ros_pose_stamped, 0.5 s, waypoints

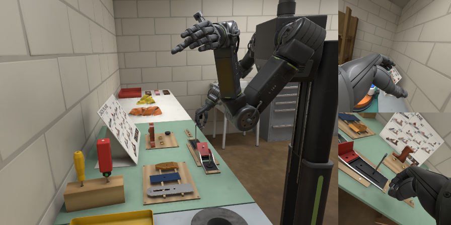R 367 -228 944, -1 6 -100, 98 21 0, 5, tips 13 30 104, 20 48 106, 5 47 105, -8 34 53, -18 33 48. L 448 476 1369, 80 45 -39, 34 -88 -32, 71, tips 13 2 105, 18 -82 106, 3 -82 105, -10 -83 102, -24 -83 88. Base. Camera 427 993 1357, 10 -96 -27, -100 -9 -3
right_pose: {position: {x: 0.3671, y: -0.2280, z: 0.9444}, orientation: {x: -0.628, y: -0.778, z: -0.019, w: 0.025}}
right_gripper: {position: 0.0055}
right_thumb: {thumb_x: 0.0129, thumb_y: 0.0296, thumb_z: 0.1044}
right_index: {index_x: 0.0199, index_y: 0.0480, index_z: 0.1057}
right_middle: {middle_x: 0.0055, middle_y: 0.0474, middle_z: 0.1050}
right_ring: {ring_x: -0.0085, ring_y: 0.0341, ring_z: 0.0526}
right_little: {little_x: -0.0179, little_y: 0.0329, little_z: 0.0477}
left_pose: {position: {x: 0.4484, y: 0.4758, z: 1.3694}, orientation: {x: -0.831, y: -0.065, z: -0.500, w: 0.234}}
left_gripper: {position: 0.0713}
left_thumb: {thumb_x: 0.0127, thumb_y: 0.0020, thumb_z: 0.1048}
left_index: {index_x: 0.0177, index_y: -0.0818, index_z: 0.1058}
left_middle: {middle_x: 0.0034, middle_y: -0.0821, middle_z: 0.1054}
left_ring: {ring_x: -0.0104, ring_y: -0.0833, ring_z: 0.1022}
left_little: {little_x: -0.0236, little_y: -0.0831, little_z: 0.0884}
base: {forward: 0.0000, left: 0.0000, turn_left: 0.000}

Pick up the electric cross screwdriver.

right_pose: {position: {x: 0.3557, y: -0.1035, z: 0.9519}, orientation: {x: -0.648, y: -0.760, z: -0.026, w: 0.032}}
right_gripper: {position: 0.0027}
right_thumb: {thumb_x: 0.0130, thumb_y: 0.0312, thumb_z: 0.1033}
right_index: {index_x: 0.0192, index_y: 0.0463, index_z: 0.1047}
right_middle: {middle_x: 0.0054, middle_y: 0.0468, middle_z: 0.1042}
right_ring: {ring_x: -0.0086, ring_y: 0.0345, ring_z: 0.0530}
right_little: {little_x: -0.0176, little_y: 0.0329, little_z: 0.0476}
left_pose: {position: {x: 0.5146, y: 0.4389, z: 1.3021}, orientation: {x: -0.892, y: 0.112, z: -0.397, w: 0.184}}
left_gripper: {position: 0.0741}
left_thumb: {thumb_x: 0.0127, thumb_y: 0.0042, thumb_z: 0.1042}
left_index: {index_x: 0.0176, index_y: -0.0820, index_z: 0.1059}
left_middle: {middle_x: 0.0034, middle_y: -0.0821, middle_z: 0.1052}
left_ring: {ring_x: -0.0105, ring_y: -0.0831, ring_z: 0.1022}
left_little: {little_x: -0.0236, little_y: -0.0828, little_z: 0.0880}
base: {forward: 0.0000, left: -0.0001, turn_left: 0.000}
